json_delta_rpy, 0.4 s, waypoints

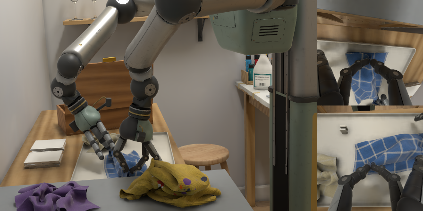R 502 -45 52, -53 10 -84, 12 99 4, 0, tips 0 -8 144, 23 101 131, 0 9 146, -23 101 131. L 472 150 43, 23 -4 -97, 97 -10 23, 0, tips 0 9 144, 23 -103 129, 0 -9 146, -23 -101 131. Base. Camera 665 1471 511, -21 -95 -22, -97 22 -5

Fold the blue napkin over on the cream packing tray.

{"right": {"position": {"x": 2.3, "y": 0.1, "z": -2.9}, "rotation": {"roll": 0.1, "pitch": 0.7, "yaw": 0.1}, "thumb": {"thumb_x": 0.0, "thumb_y": 1.9, "thumb_z": -1.1}, "index": {"index_x": 0.0, "index_y": 0.4, "index_z": 0.3}, "middle": {"middle_x": 0.0, "middle_y": -3.8, "middle_z": -1.2}, "ring": {"ring_x": 0.0, "ring_y": 2.6, "ring_z": -2.6}}, "left": {"position": {"x": 1.6, "y": -0.9, "z": -1.2}, "thumb": {"thumb_x": 0.0, "thumb_y": -2.4, "thumb_z": -1.0}, "index": {"index_x": 0.0, "index_y": 0.0, "index_z": 0.1}, "middle": {"middle_x": 0.0, "middle_y": 4.0, "middle_z": -1.6}, "ring": {"ring_x": 0.0, "ring_y": -2.2, "ring_z": -2.2}}}
